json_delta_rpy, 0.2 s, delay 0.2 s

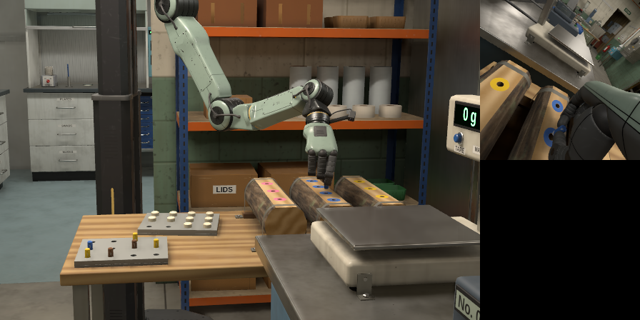R 518 -491 935, 0 0 -100, -4 -100 0, 1, tips 22 40 128, 25 67 131, 8 54 78, -14 50 69. Base. Camera 294 -2102 1302, 0 98 -18, 100 0 1

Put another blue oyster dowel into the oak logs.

{"arm": {"position": {"x": -0.5, "y": 0.9, "z": -7.2}, "grip": 0.00}}
